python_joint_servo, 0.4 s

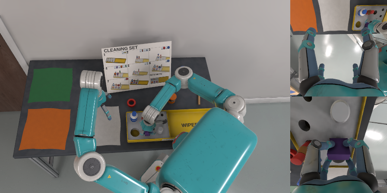R joints 73 23 -74 108 73 -91 6, 334 -16 868, 0 0 -100, -3 100 0, 33, tips 0 -22 121, 24 0 122, 0 25 122, -24 0 123. L joints 111 48 -70 72 -69 110 -37, 490 175 1222, 0 0 -100, 0 -100 0, 126, tips 0 73 123, 73 0 123, 0 -73 123, -73 0 123. Torso joints 443. Base. Camera 87 436 2167, 27 -41 -87, -75 -66 8
right.servo_j([1.270, 0.395, -1.300, 1.880, 1.282, -1.590, 0.102])
right.gripper.move(0.033)
right.move_thumb(0.000, -0.022, 0.121)
right.move_index(0.024, 0.000, 0.122)
right.move_middle(0.000, 0.025, 0.122)
right.move_ring(-0.024, 0.000, 0.123)
left.servo_j([1.940, 0.833, -1.219, 1.252, -1.205, 1.926, -0.647])
left.gripper.move(0.126)
left.move_thumb(0.000, 0.073, 0.123)
left.move_index(0.073, 0.000, 0.123)
left.move_middle(0.000, -0.073, 0.123)
left.move_ring(-0.073, 0.000, 0.123)
torso.move(0.443)
base.move(0.000, 0.000, 0.000)

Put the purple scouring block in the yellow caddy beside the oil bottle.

right.servo_j([1.253, 0.399, -1.317, 1.888, 1.265, -1.579, 0.110])
right.gripper.move(0.018)
right.move_thumb(0.000, -0.011, 0.117)
right.move_index(0.006, -0.002, 0.115)
right.move_middle(0.002, 0.007, 0.115)
right.move_ring(-0.006, -0.002, 0.114)
left.servo_j([1.943, 0.831, -1.219, 1.246, -1.205, 1.929, -0.649])
torso.move(0.442)
